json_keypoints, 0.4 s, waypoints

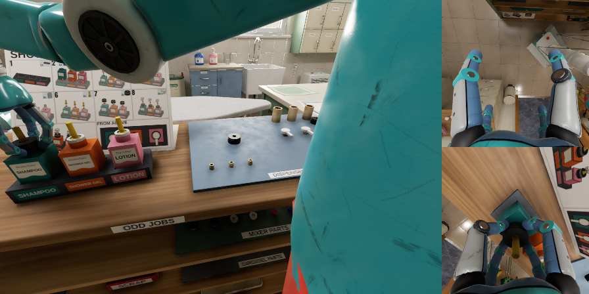R 603 -125 107, -1 1 -100, -60 -80 0, 34, tips 0 -24 123, 24 0 122, 0 23 123, -23 0 123. L 436 285 323, 0 0 -100, 0 -100 0, 126, tips 0 73 123, 73 0 123, 0 -73 123, -73 0 123. Base. Head -58 31. Camera 124 -76 281, 45 -73 -52, -85 -53 0
{"right": {"points": [603.9, -126.0, 227.3, 619.1, -103.2, 107.4, 587.2, -146.3, 107.2], "thumb": [0.0, -23.7, 122.6], "index": [24.3, 0.0, 122.4], "middle": [0.0, 23.3, 122.5], "ring": [-22.8, 0.0, 122.5]}, "left": {"points": [436.1, 285.4, 442.8, 435.9, 212.3, 322.9, 435.8, 358.4, 322.8], "thumb": [0.0, 72.7, 123.1], "index": [72.8, 0.0, 123.1], "middle": [0.0, -72.8, 123.1], "ring": [-72.8, 0.0, 123.1]}, "base": [0.0, 0.0, 0.000], "head": [-1.013, 0.541]}

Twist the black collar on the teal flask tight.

{"right": {"points": [604.5, -126.5, 225.9, 620.3, -103.0, 106.0, 587.0, -147.9, 105.9], "thumb": [0.0, -25.6, 122.9], "index": [26.0, 0.0, 122.6], "middle": [0.0, 25.0, 122.8], "ring": [-24.5, 0.0, 122.7]}, "left": {"points": [435.6, 285.2, 442.2, 435.5, 212.2, 322.2, 435.5, 358.3, 322.2]}, "base": [0.2, -0.2, 0.000], "head": [-1.007, 0.541]}
